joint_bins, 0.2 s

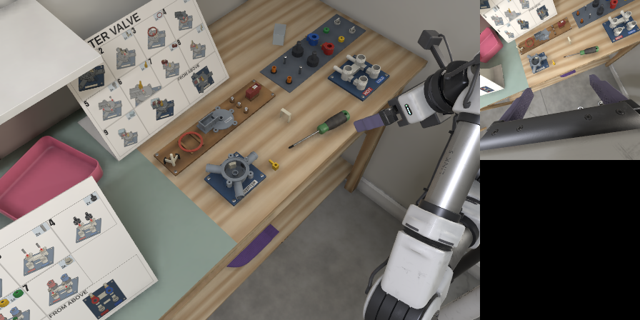R joints -93 93 19 139 57 111 -44, 453 103 343, 55 0 -84, -17 -98 -11, 110. Torso joints 611. Base. Camera 299 631 931, 38 -39 -84, -71 -70 0

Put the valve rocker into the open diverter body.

113 125 149 129 144 111 144 162 128 128 128 128
